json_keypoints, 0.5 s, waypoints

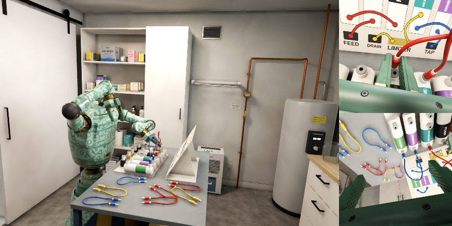R 370 -216 360, 42 -1 -91, 0 100 0, 110. L 569 31 137, 86 -1 -51, -1 -100 0, 14. Base. Camera 1085 -1408 642, -29 94 -17, 95 30 4
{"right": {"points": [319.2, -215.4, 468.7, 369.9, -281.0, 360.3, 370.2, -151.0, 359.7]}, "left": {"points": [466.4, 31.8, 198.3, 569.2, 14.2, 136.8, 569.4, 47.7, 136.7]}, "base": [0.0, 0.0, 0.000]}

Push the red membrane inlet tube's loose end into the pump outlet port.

{"right": {"points": [319.1, -215.3, 468.7, 369.8, -280.9, 360.4, 370.1, -150.9, 359.8]}, "left": {"points": [464.2, 28.6, 191.3, 567.6, 17.5, 130.5, 567.7, 37.8, 130.4]}}
